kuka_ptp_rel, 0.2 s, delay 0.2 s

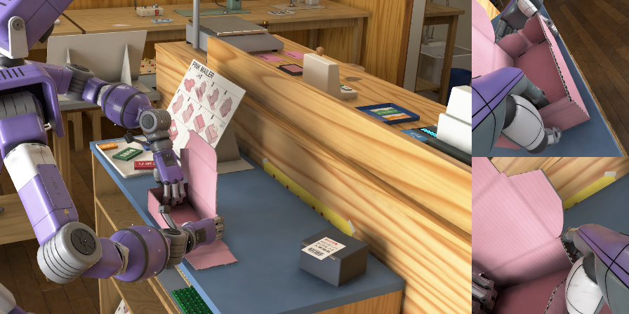R joints 32 51 -36 98 136 -14 -16, 481 -136 839, 12 93 -34, 99 -12 0, 96, tips -17 -16 112, 22 121 114, 5 115 124, -13 116 118. L joints 95 37 -91 95 85 -52 -29, 474 51 826, -1 14 -99, -13 98 14, 5, tips 15 -39 122, 21 -58 124, 4 -61 124, -12 -66 120. Torso joints 432. Base. Camera -124 -1613 1670, 41 83 -37, 90 -43 3

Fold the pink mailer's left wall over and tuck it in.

L: PTP_REL {A1 0.80, A2 -1.21, A3 -0.82, A4 -0.45, A5 -1.03, A6 -1.71, A7 1.70}
L: GRIP(0.6)
L: SET_thumb({thumb_x 0.1, thumb_y -2.1, thumb_z -1.5})
L: SET_index({index_x -0.4, index_y 1.1, index_z -0.5})
L: SET_middle({middle_x 0.0, middle_y 1.1, middle_z 0.1})
L: SET_ring({ring_x 0.0, ring_y 1.4, ring_z -0.1})
